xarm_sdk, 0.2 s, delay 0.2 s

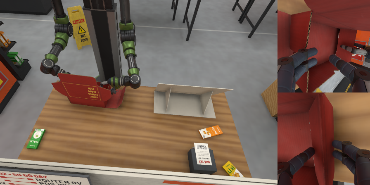R 492 -97 48, 10 26 -96, -3 -96 -26, 33, tips 0 -26 145, 12 25 147, -12 24 147. L 508 116 93, 8 -75 -66, -3 -66 75, 22, tips 0 19 145, 12 -21 148, -12 -20 147. Base. Camera 1161 383 955, -61 -2 -80, -7 100 2
right.set_servo_cartesian([491.6, -97.0, 47.6, -164.6, -5.1, -3.4])
right.set_gripper_position(225)
right.move_thumb(0.0, -26.0, 145.2)
right.move_index(11.5, 24.5, 146.9)
right.move_middle(-11.5, 24.4, 146.9)
left.set_servo_cartesian([508.1, 116.0, 93.0, 131.5, -4.4, 2.2])
left.set_gripper_position(150)
left.move_thumb(0.0, 18.9, 145.2)
left.move_index(11.5, -20.9, 147.5)
left.move_middle(-11.5, -20.1, 147.5)
base.move(0.0, 0.0, 0.0)

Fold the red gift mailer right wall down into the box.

right.set_servo_cartesian([492.5, -96.2, 40.3, -169.2, -5.0, -3.9])
right.set_gripper_position(204)
right.move_thumb(0.0, -23.1, 145.1)
right.move_index(11.5, 24.3, 146.9)
right.move_middle(-11.5, 24.1, 146.8)
left.set_servo_cartesian([506.3, 114.6, 87.7, 131.1, -4.0, 2.2])
left.set_gripper_position(189)
left.move_thumb(0.0, 19.0, 146.0)
left.move_index(11.5, -21.7, 147.6)
left.move_middle(-11.5, -31.2, 149.5)
base.move(-0.1, 0.1, 0.0)
